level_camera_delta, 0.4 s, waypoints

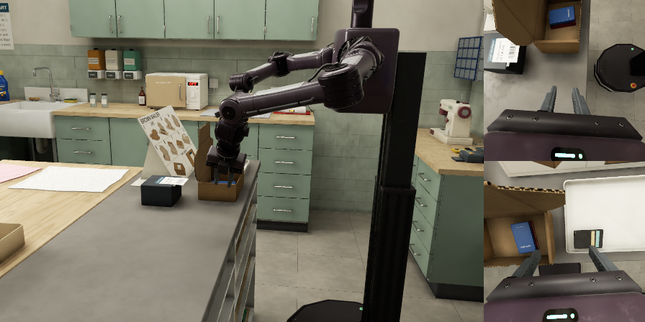R -25 400 1642, -14 99 0, 10 1 100, 96. L -51 397 1249, -11 87 49, 97 20 -13, 30. Base. Camera 517, 0 26 97, 100 -2 0

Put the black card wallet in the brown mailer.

R507518574500504485507 L500500499500500500499 B499500500
